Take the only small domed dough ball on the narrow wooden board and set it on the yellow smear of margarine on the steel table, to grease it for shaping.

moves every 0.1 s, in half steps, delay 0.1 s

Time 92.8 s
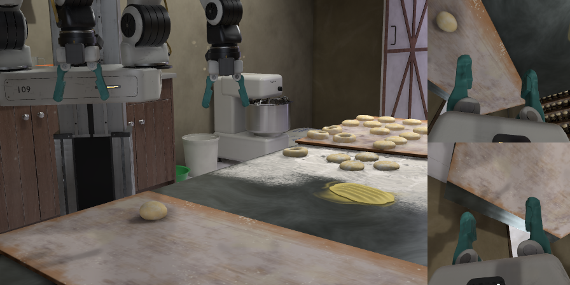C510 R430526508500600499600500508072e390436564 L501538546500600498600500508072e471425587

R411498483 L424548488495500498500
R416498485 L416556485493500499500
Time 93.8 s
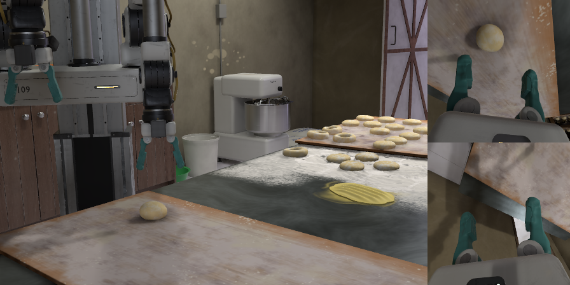C510 R414526505500600499600500508072e382432565 L464573538502599488600500509072e463442556

R499498503 L472556495494500501500
L484538498
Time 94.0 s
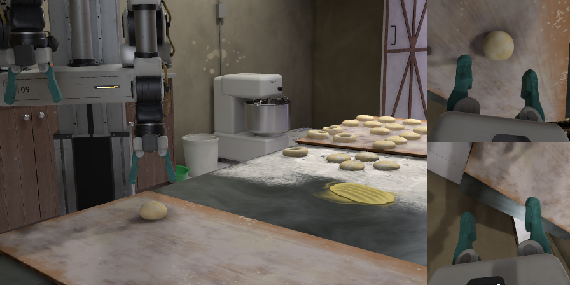C510 R414526505500600499600500508072e382432565 L462579538501599486600500509072e462448551

L494520501496500500500
L496508502497500499500
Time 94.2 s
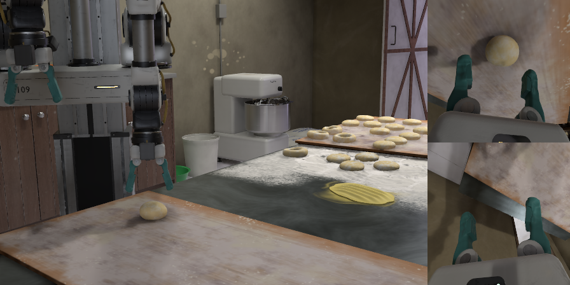C510 R414526505500600499600500508072e382432565 L462580538501599486600500509072e461451549

hold
hold
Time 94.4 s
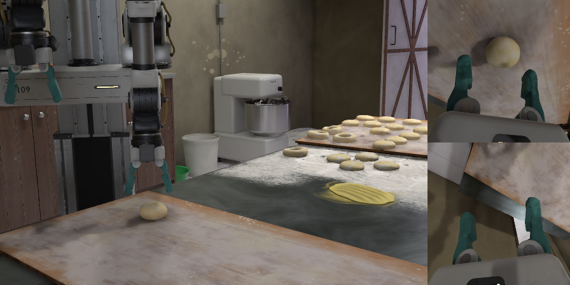C510 R414526505500600499600500508072e382432565 L461581538502599485600500509072e461451549

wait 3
R497496503 L499496503
hold
